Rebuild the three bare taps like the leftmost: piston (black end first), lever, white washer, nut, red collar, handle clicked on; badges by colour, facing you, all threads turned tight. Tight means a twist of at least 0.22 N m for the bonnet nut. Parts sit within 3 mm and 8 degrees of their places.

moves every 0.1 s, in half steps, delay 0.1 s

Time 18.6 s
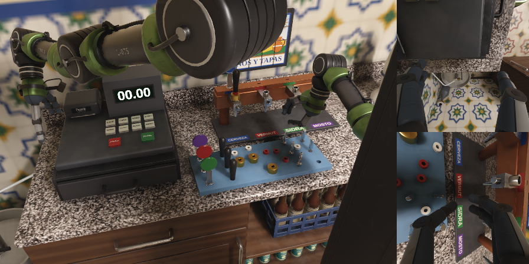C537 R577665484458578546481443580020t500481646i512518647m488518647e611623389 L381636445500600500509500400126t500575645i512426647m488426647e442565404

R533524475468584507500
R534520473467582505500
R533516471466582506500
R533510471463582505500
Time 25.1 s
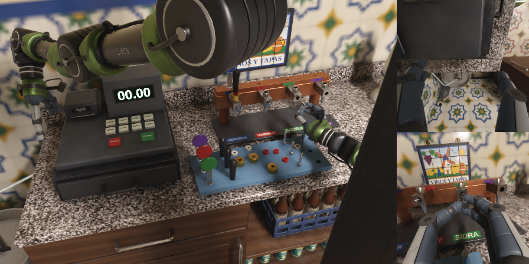C537 R591661491490491599599501510000t500492644i512510647m488503645e615625361 L381636445500600500509500400126t500575645i512426647m488426647e442565404

R492498547
R491500550
R492498549
R493498540
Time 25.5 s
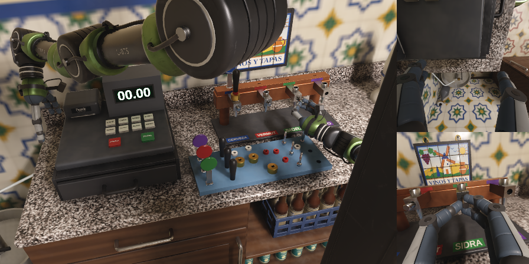C537 R590661499490490599599501510000t500492644i512510647m488503645e615625368 L381636445500600500509500400126t500575645i512426647m488426647e442565404

R495498530
R497498519
R500498511
R501498506
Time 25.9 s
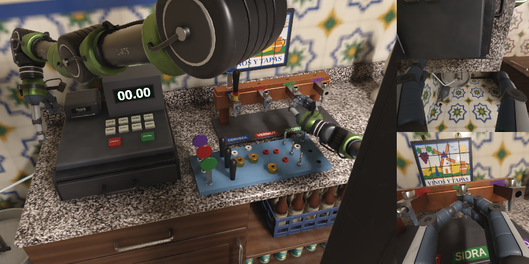C537 R588661504490491599599501510000t500492644i512510647m488503645e615625374 L381636445500600500509500400126t500575645i512426647m488426647e442565404

hold
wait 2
R504498498t500511494i500488494m500496497
R503498497t500502498i500496497m500503500
R504500494t500492501i500505499m500512502
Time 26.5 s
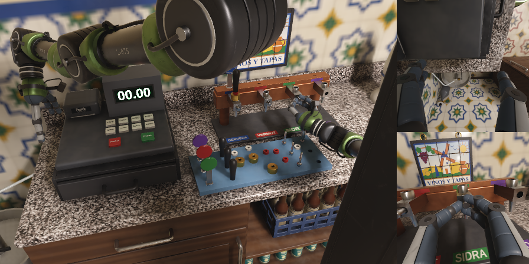C537 R588661505490491599599501510000t500492644i512510647m488503645e615625375 L381636445500600500509500400126t500575645i512426647m488426647e442565404

R504500490t500489502i500507500m500514503
R505500476t500488502i500508500m500516503
R507498460497498499500t500494501i500505499m500514502
R508500453480494498500m500506500
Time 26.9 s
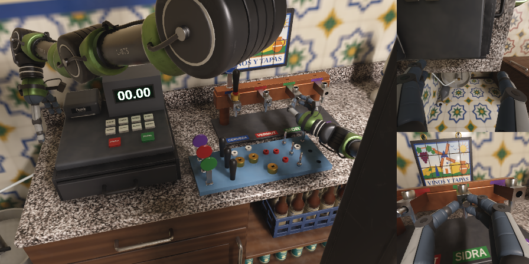C537 R588661504490491599599501510016t500483645i512517647m488515646e615625373 L381636445500600500509500400126t500575645i512426647m488426647e442565404

R509504450458488494500i500500499m500501500
R511510454440486491500i500499500m500498500
R513514458429484487500
R513518464420488486500m500498500
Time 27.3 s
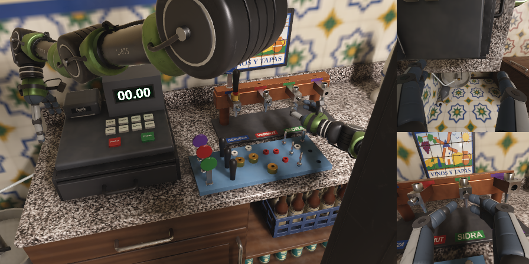C537 R589662496484509598599500516022t500481646i512519646m488520647e615625363 L381636445500600500509500400126t500575645i512426647m488426647e442565404

R512520467414492482500
R511518469412496481500
R510516472411498479500
R509514475411500479500
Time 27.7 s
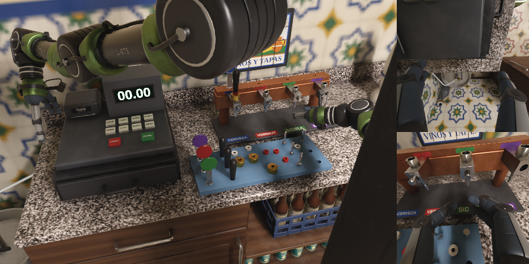C537 R590666490480553583597500523021t500481646i512518646m488518647e615625362 L381636445500600500509500400126t500575645i512426647m488426647e442565404

R508512477410502477500
R505508481412504477500
R502506484412504477500
R501504487414504478500
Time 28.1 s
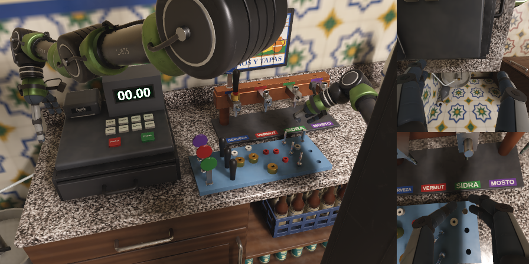C537 R590669486489588547597500523021t500481646i512518646m488518647e615625377 L381636445500600500509500400126t500575645i512426647m488426647e442565404

R500502489422502481500
R501498493444502487500
hold
hold
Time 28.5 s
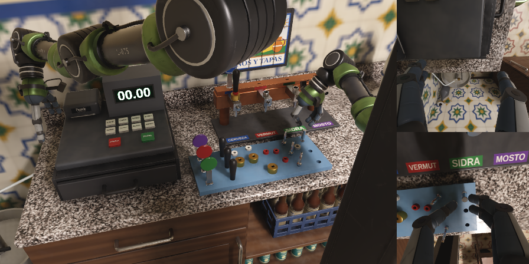C537 R590670483500600506598499522021t500481646i512518646m488518647e613621398 L381636445500600500509500400126t500575645i512426647m488426647e442565404

hold
hold
R502500499500500500500
R502500499
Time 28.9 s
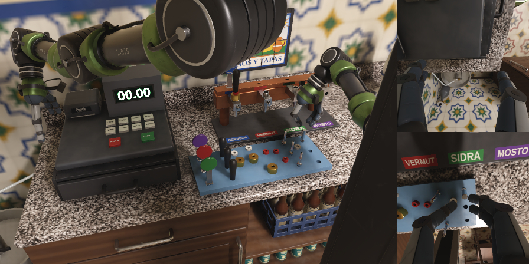C537 R590670483501600500598498521021t500481646i512518646m488518647e613620400 L381636445500600500509500400126t500575645i512426647m488426647e442565404

R502506499
R502516499
R504528498
R504536498
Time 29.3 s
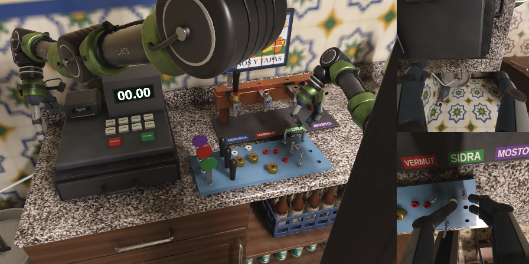C537 R590670483502600500598498521021t500481646i512518646m488518647e613620400 L381636445500600500509500400126t500575645i512426647m488426647e442565404

R504538498
R502534499
R502526499t500505500i500496500m500494500
R502516499
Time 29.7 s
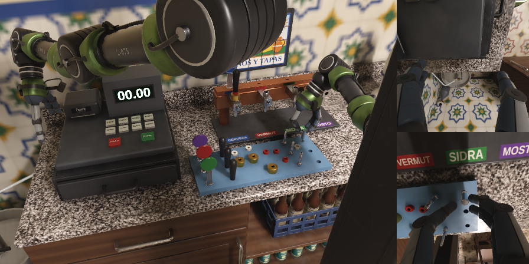C537 R590677483502600500598498521021t500481646i512518646m488518647e613620400 L381636445500600500509500400126t500575645i512426647m488426647e442565404

Rt500505500i500496500
Rt500505500i500496500m500494500
Rt500505500i500496500m500494500
Rt500505500i500496500m500494500
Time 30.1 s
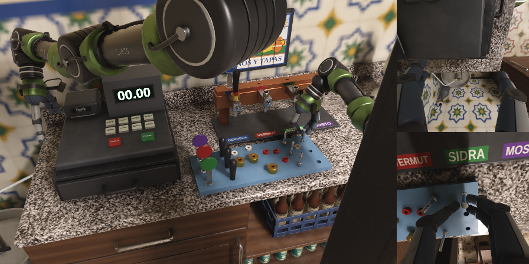C537 R590679483502600500598498521010t500486646i512514646m488512647e613620400 L381636445500600500509500400126t500575645i512426647m488426647e442565404

Rt500501500i500495500m500494499
Rt500504498i500497499m500497498
Rt500510495i500493497m500494497
Rt500516492i500490495m500491495
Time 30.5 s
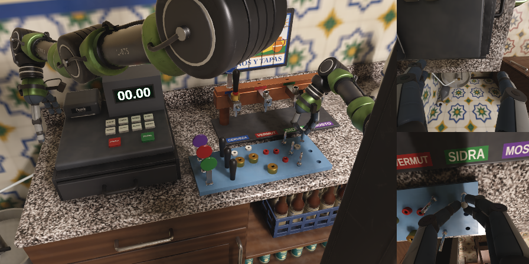C537 R590679483502600500598498521004t500488646i512511647m488507647e613620400 L381636445500600500509500400126t500575645i512426647m488426647e442565404

R501494497i500488494
R503486497i500486494
R503474497t500507497i500488495m500500501
R504454498m500501501
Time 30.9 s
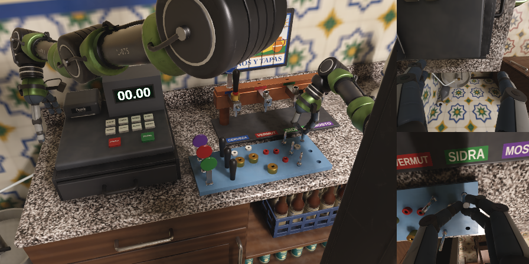C537 R590678483502600500598498521000t500493644i512512646m488502644e613620400 L381636445500600500509500400126t500575645i512426647m488426647e442565404

R504438500503500501500
R513436501519500505500
R525444502539500510500t500508497i500487495m500499500
R539454505558500514500t500510496i500486494m500498499
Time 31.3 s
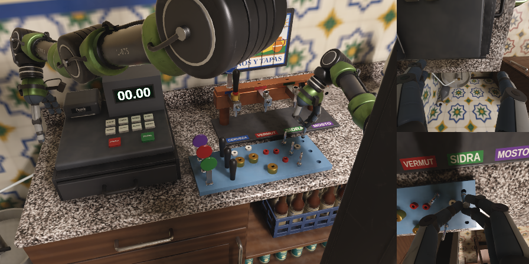C537 R591670484501600503598498521000t500492644i512512646m488503645e613620399 L381636445500600500509500400126t500575645i512426647m488426647e442565404

R551464509572500517500t500511495i500485494m500497499
R561472511581502518500t500512494i500484493
R566480513586502518500i500483493m500497499
R570486516588504517500
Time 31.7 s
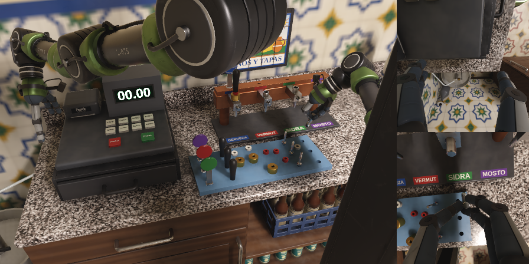C537 R598664486492592539598500521000t500493644i512512646m488502645e616624382 L381636445500600500509500400126t500575645i512426647m488426647e442565404

R571490518589504516500
R571494518589506516500
R569498519589506515500
R566502518589508515500
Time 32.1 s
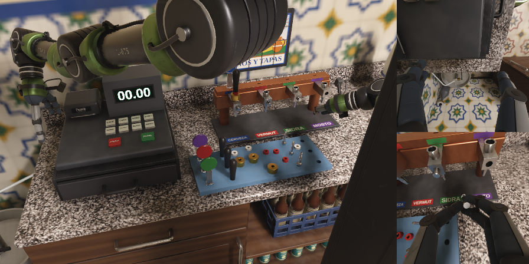C537 R608661490484561578598500519000t500493644i512512647m488502645e614625366 L381636445500600500509500400126t500575645i512426647m488426647e442565404

R562504517586510513500
R554504514579510512500t500511495i500483492
R547502513569510510500
R532500508546508506500t500506497i500486493m500502501
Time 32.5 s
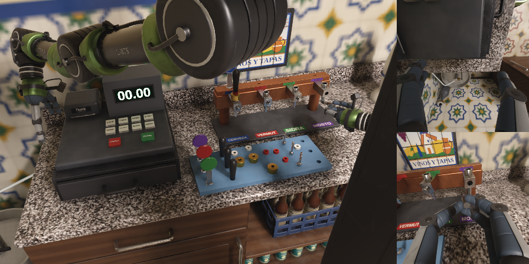C537 R617661494485517597599500516000t500493644i512512647m488502645e614625365 L381636445500600500509500400126t500575645i512426647m488426647e442565404

hold
hold
R503498497504500500500t500508497i500491497m500496498
hold
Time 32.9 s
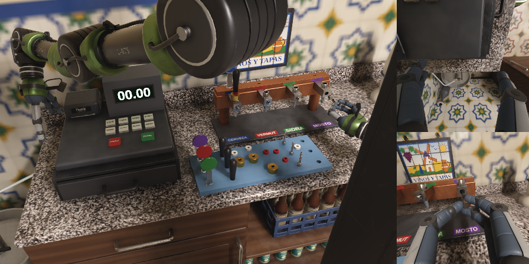C537 R621661495488497599599501512000t500493644i512512646m488503645e616625370 L382636445500600500509500400126t500575645i512426647m488426647e442565404

hold
hold
R500500500505500502500
R500500500512498502500
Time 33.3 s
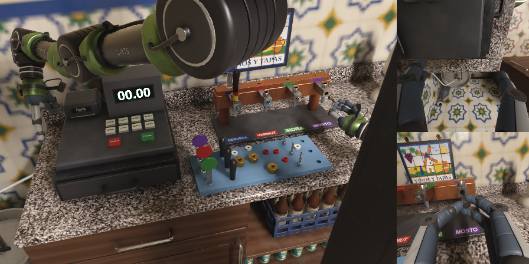C537 R621661495488496599599500512000t500493644i512513647m488502644e616625370 L381636445500600500509500400126t500575645i512426647m488426647e442565404

R500500500514498503500
R501500502514498503500
R499500507510500502500
R497500514
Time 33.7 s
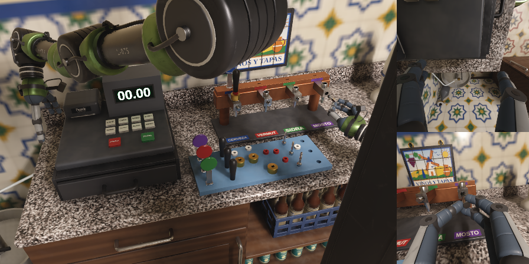C537 R621661495487489599599501513000t500493644i512513647m488502644e617625372 L381636445500600500509500400126t500575645i512426647m488426647e442565404

R496498521
R495498528
R495498539
R492498549
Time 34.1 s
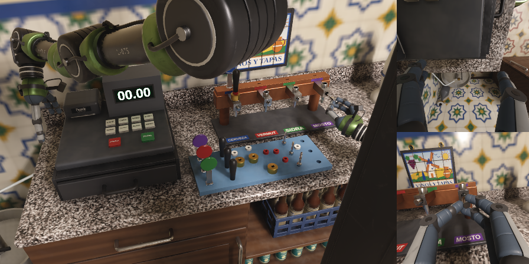C537 R620661499487487598599501513000t500493644i512513647m488502644e618625376 L381636445500600500509500400126t500575645i512426647m488426647e442565404

R491500550
R490500548
R494500537
R495498528
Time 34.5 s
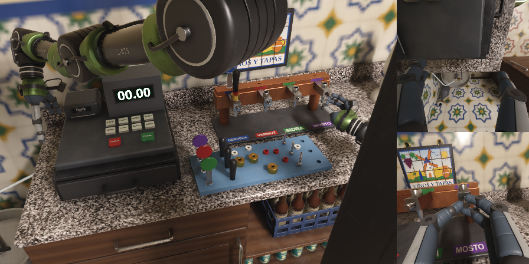C537 R618661507487487598599501513000t500493644i512513647m488502644e620624383 L381636445500600500509500400126t500575645i512426647m488426647e442565404

R498498520
hold
R501498506i500489495m500498499
hold
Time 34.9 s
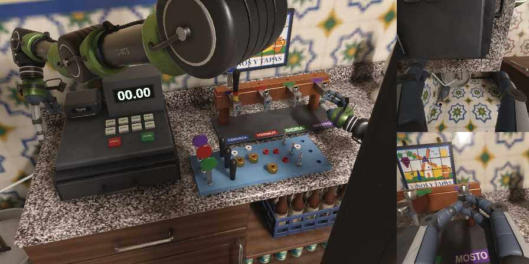C537 R617661511487487598599501513000t500493644i512513647m488502644e621623387 L381636445500600500509500400126t500575645i512426647m488426647e442565404

hold
R502498499t500506497i500491496
R503498497t500502499i500497499m500499500
Rt500499500i500501500m500501500
R503498492t500498500i500502500m500502500
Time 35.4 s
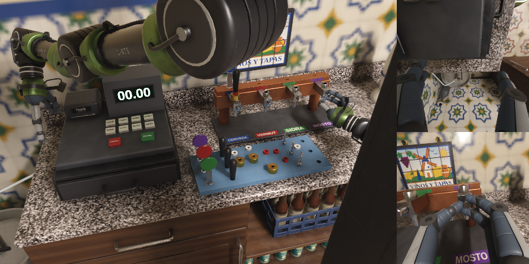C537 R617661511487487598599501513000t500493644i512513647m488502644e621623388 L381636445500600500509500400126t500575645i512426647m488426647e442565404

R505498476t500497500i500503500m500504500
R505500456t500500499i500499500m500501500
R495508426501506502500t500495500i500503499m500507500
R481516399499512503500t500493501i500504499m500511501
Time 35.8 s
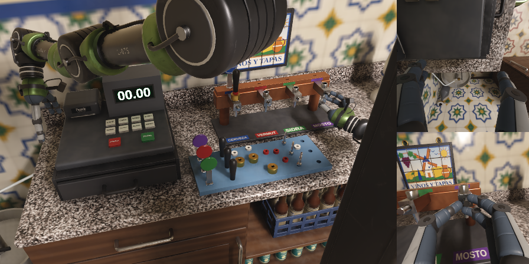C537 R618661510487487598599501513002t500491644i512517647m488504644e620624385 L381636445500600500509500400126t500575645i512426647m488426647e442565404

R464526374500518504500t500492502i500502500m500511502
R451532360499520503500m500508502
R444536352497520503500t500497501
R441538351495520504500i500499500m500502501
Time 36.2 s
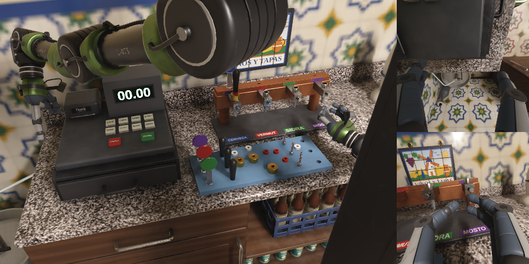C537 R613665490495488599600503505016t500484645i512518647m488515646e614625365 L381636445500600500509500400126t500575645i512426647m488426647e442565404

R441540351493514503500
R439542352492508501500
R439542356488496498500
R438542363486486497500
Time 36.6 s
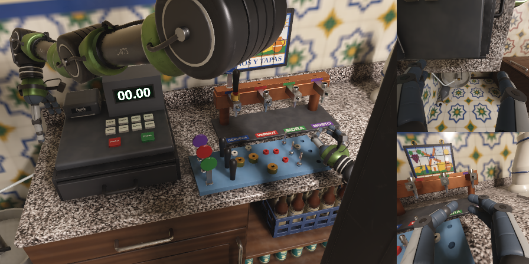C537 R603671466505492600600504496018t500482645i512518647m488517647e613622343 L381636445500600500509500400126t500575645i512426647m488426647e442565404

R436538379485476495500
R434534400484468494500
R431530429484466494500
R431524455485468495500
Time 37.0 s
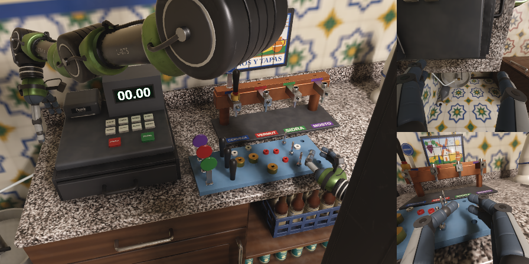C537 R592678446494500600600502506018t500482645i512518647m488517647e618617330 L382636445500600500509500400126t500575645i512426647m488426647e442565405

R451516477490478496500
R474508489495488498500
hold
hold
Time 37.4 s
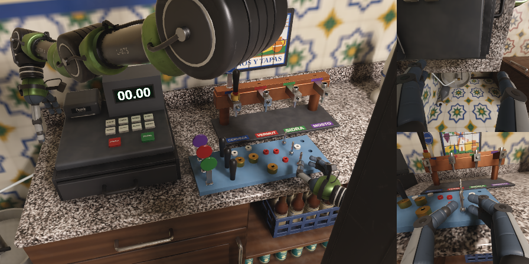C537 R583681441481507598598500519018t500482645i512518647m488517647e623617329 L382636445500600500509500400126t500575645i512426647m488426647e442565405

R501500497
hold
hold
R501500508
R500500520
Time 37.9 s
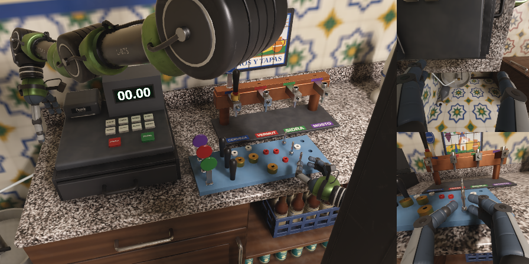C537 R582681440480507598598500520018t500482645i512518647m488517647e623617329 L381636445500600500509500400126t500575645i512426647m488426647e442565404

R497500529
R494500533
R495500530
R496500526t500504500i500495500m500496500
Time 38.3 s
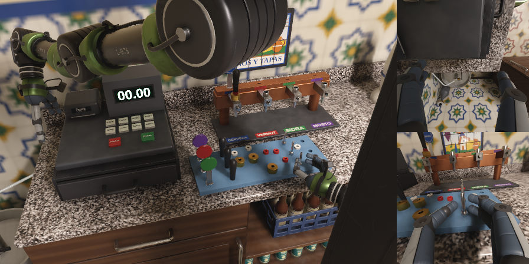C537 R581681445480507598598500520018t500482645i512518647m488517647e622618332 L381636445500600500509500400126t500575645i512426647m488426647e442565405

R499500518t500505500i500494500m500495500
Rt500505500i500494500m500495500
Rt500505500i500494500m500495500
Rt500505500i500494500m500495500
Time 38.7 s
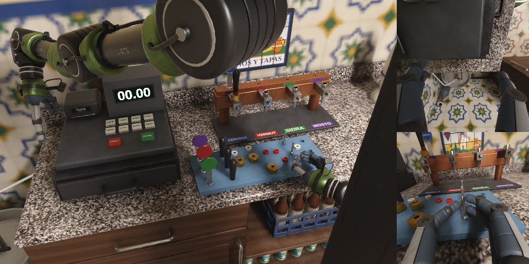C537 R580682448480507598598500520008t500487646i512512647m488512647e622619335 L381636445500600500509500400126t500575645i512426647m488426647e442565404

R502498499t500505500i500494500m500495500
Rt500501499i500498499m500499499
Rt500504497i500496497m500497498
Rt500508496i500494496m500495497
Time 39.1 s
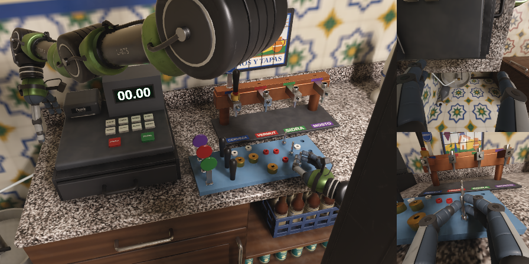C537 R580682448480507598598500520004t500488646i512510648m488510647e622619335 L381636445500600500509500400126t500575645i512426647m488426647e442565404

Rt500508497i500495498
hold
R504492498i500495498
R504484498t500506498i500494498
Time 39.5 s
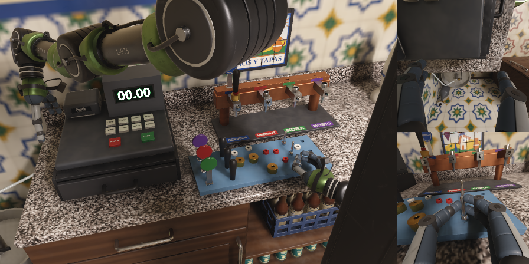C537 R580681448480507598598500520003t500490645i512510647m488510646e622619335 L381636445500600500509500400126t500575645i512426647m488426647e442565404

R504470498
R502454499
R498440510
R492426527
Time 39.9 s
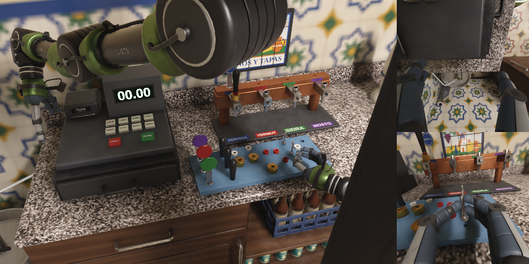C537 R580676448480507598598500520003t500490645i512509647m488510646e622618332 L381636445500600500509500400126t500575645i512426647m488426647e442565404

R483418553501498502500
R476412576
R468408594503498501500
R463406607
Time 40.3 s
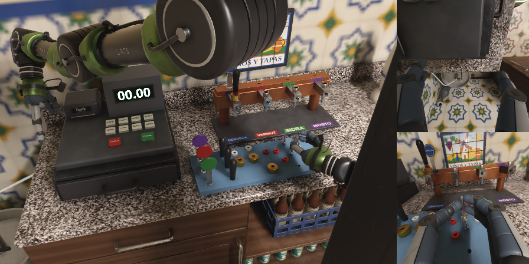C537 R577663457479507597598500521003t500490645i512509647m488510646e623618332 L382636445500600500509500400126t500575645i512426647m488426647e442565405

R459408617
R457412625503500501500
R456418627
R456424627
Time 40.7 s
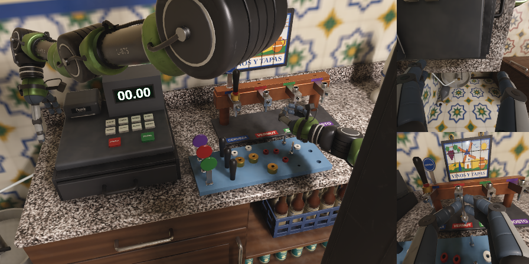C537 R570649477479506598598500521003t500490645i512509647m488510646e622622343 L381636445500600500509500400126t500575645i512426647m488426647e442565404

R456434623
R460446615498500501500
R464462604497502499500
R470478589
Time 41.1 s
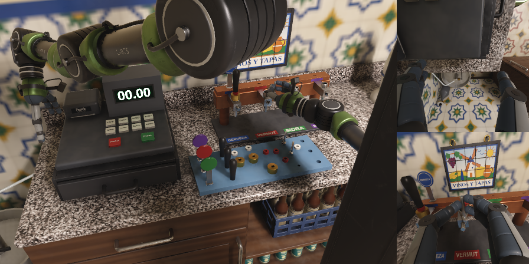C537 R563639495479505598598500521003t500490645i512509647m488510646e617625362 L381636445500600500509500400126t500575645i512426647m488426647e442565404

R478490566497502499500
R489496535497500499500
hold
hold
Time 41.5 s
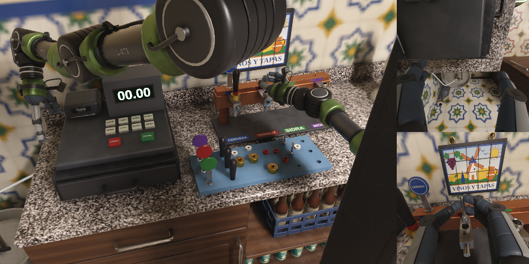C537 R559637508480507598598500520003t500490645i512509647m488510646e613625374 L381636445500600500509500400126t500575645i512426647m488426647e443565404

R504498498
hold
hold
R502504499499500503500
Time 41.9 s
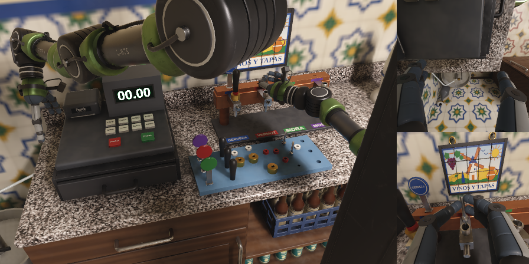C537 R559637508479507598598500521003t500490645i512509647m488510646e613625374 L381636445500600500509500400126t500575645i512426647m488426647e442565404

R503508497500500504500
R503516497
R503522497
R503530497
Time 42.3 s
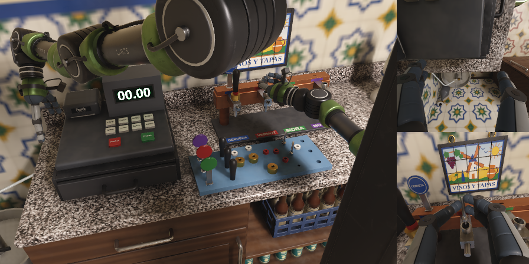C537 R559639508479507598598502521003t500490645i512509647m488510646e613625374 L381636445500600500509500400126t500575645i512426647m488426647e442565404

R504532498
R504532498
R504526498
R502520499
